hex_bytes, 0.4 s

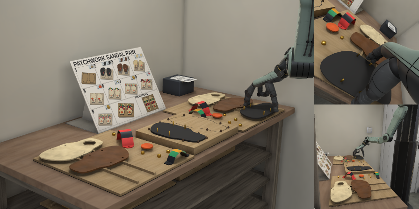R 456 628 2050, 0 100 1, -77 -1 63, 115, tips 20 -13 147, 31 126 149, 8 125 149, -14 49 79. Base. Camera 673, 0 29 96, 100 -1 0

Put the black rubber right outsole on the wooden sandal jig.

7FC81F801800800800000800800800800800800800810800800800800800800800
